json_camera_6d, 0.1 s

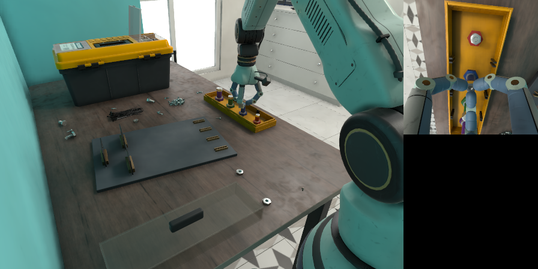R 148 -103 935, 3 84 54, -99 9 -10, 12, tips 0 -14 131, 13 6 131, -12 8 132. Base. Camera 453, -1 -85 -53
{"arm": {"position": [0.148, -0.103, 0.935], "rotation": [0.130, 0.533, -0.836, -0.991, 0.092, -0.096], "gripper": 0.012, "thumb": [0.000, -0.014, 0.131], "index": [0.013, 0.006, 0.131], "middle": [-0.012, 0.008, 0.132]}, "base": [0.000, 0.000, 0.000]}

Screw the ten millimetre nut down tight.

{"arm": {"position": [0.148, -0.102, 0.936], "rotation": [-0.345, 0.513, -0.786, -0.938, -0.167, 0.303], "gripper": 0.000, "thumb": [0.000, -0.011, 0.130], "index": [0.007, 0.004, 0.128], "middle": [-0.006, 0.004, 0.128]}, "base": [0.000, 0.000, 0.000]}
